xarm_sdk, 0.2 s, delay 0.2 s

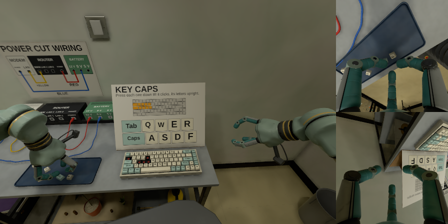R 395 -405 130, 65 27 -71, 26 80 54, 56, tips 0 -36 147, 31 18 147, -31 18 146. L 482 267 56, 0 0 -100, -36 -93 0, 23, tips 0 19 133, 17 -10 132, -17 -9 132. Base. Camera 108 -25 534, 77 -22 -60, -28 -96 0
right.set_servo_cartesian([394.5, -405.4, 130.1, 142.6, 27.0, 143.1])
right.set_gripper_position(334)
right.move_thumb(0.0, -36.0, 146.6)
right.move_index(31.2, 18.1, 146.5)
right.move_middle(-31.0, 18.0, 146.3)
left.set_servo_cartesian([482.0, 266.7, 55.6, -179.9, 0.0, -21.2])
left.set_gripper_position(135)
left.move_thumb(0.0, 19.3, 132.7)
left.move_index(16.7, -9.6, 132.5)
left.move_middle(-16.8, -9.5, 132.5)
base.move(0.0, 0.0, 0.0)

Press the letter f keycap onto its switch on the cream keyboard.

right.set_servo_cartesian([394.6, -405.5, 130.1, 142.6, 27.0, 143.1])
right.set_gripper_position(333)
right.move_index(31.1, 18.0, 146.5)
right.move_middle(-31.0, 18.1, 146.2)
left.set_servo_cartesian([482.0, 265.3, 10.1, -179.9, 0.0, -21.2])
left.set_gripper_position(133)
left.move_index(16.1, -9.1, 132.3)
left.move_middle(-16.1, -9.1, 132.3)
base.move(0.1, 0.1, 0.0)
